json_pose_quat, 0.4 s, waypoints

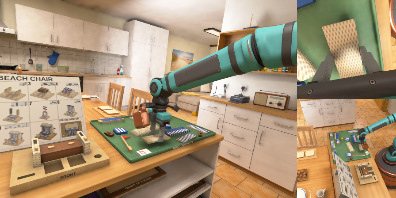R 521 214 841, 0 0 -100, -94 -33 0, 54. Base. Camera -127 427 1136, 95 -24 -18, -22 -97 9
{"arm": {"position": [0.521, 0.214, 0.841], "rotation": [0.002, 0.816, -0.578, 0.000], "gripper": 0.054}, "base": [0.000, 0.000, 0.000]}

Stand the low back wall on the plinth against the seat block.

{"arm": {"position": [0.461, 0.273, 0.873], "rotation": [-0.001, 0.582, -0.813, 0.000], "gripper": 0.044}}
